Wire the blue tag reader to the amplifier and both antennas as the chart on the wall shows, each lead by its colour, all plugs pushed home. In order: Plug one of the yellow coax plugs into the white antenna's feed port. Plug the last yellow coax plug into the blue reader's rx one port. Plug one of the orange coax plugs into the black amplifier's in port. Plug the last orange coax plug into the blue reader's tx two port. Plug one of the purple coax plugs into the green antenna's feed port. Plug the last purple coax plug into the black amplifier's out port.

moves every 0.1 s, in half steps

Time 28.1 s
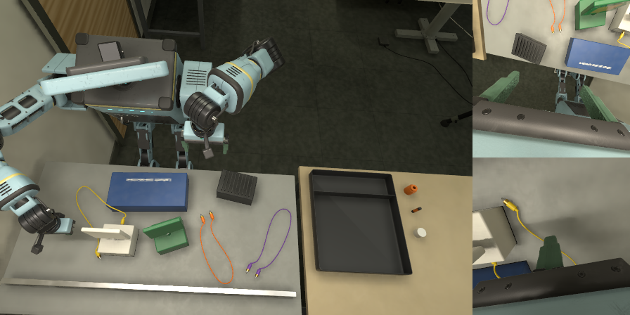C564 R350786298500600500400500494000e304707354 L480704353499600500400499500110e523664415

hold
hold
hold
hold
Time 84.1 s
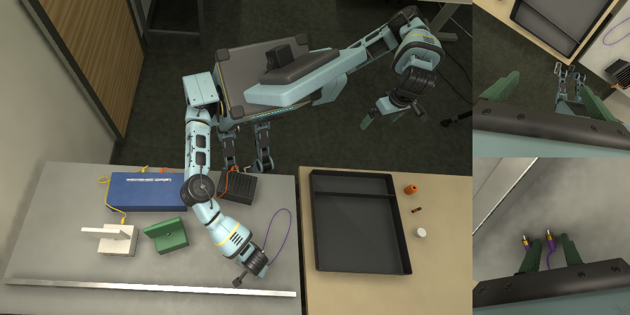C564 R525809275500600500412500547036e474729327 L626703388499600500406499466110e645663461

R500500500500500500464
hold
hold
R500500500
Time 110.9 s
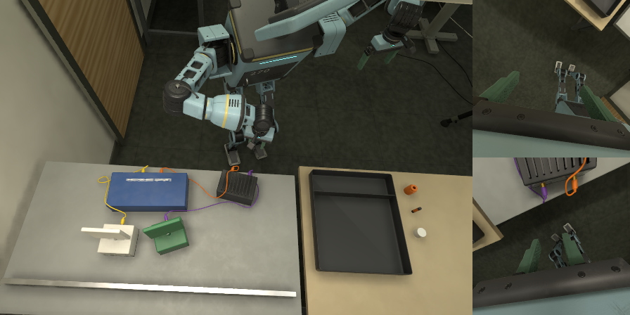C564 R527767392500600500402500519040e452704402 L634703456499600500406499466110e653663529

hold
hold
hold
R501500498
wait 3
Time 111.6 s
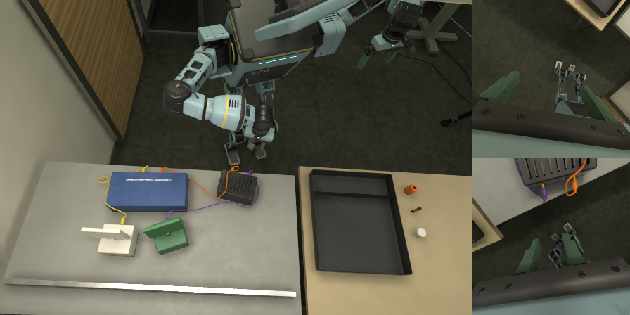C564 R527767392500600500402500519040e452704402 L634703456499600500406499466110e653663529

hold
hold
hold
hold
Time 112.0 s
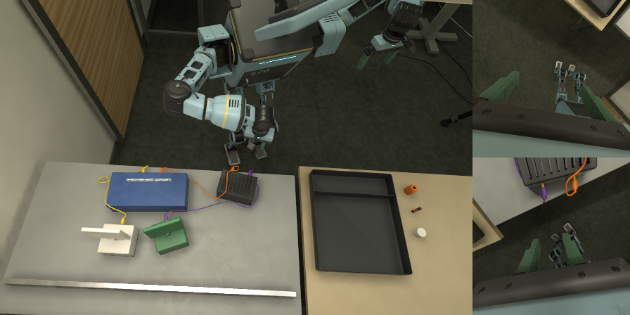C564 R527767392500600500402500519040e452704402 L634703456499600500406499466110e653663529

hold
hold
hold
hold
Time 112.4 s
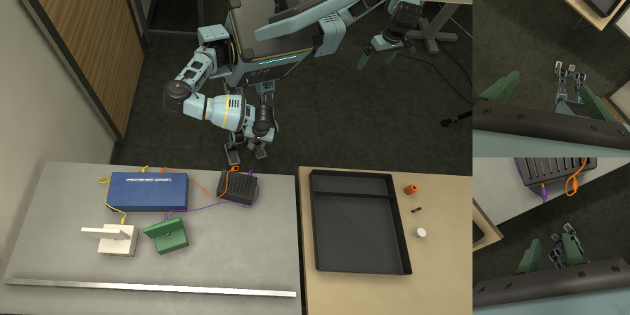C564 R527767392500600500402500519040e452704402 L634703456499600500406499466110e653663529

done
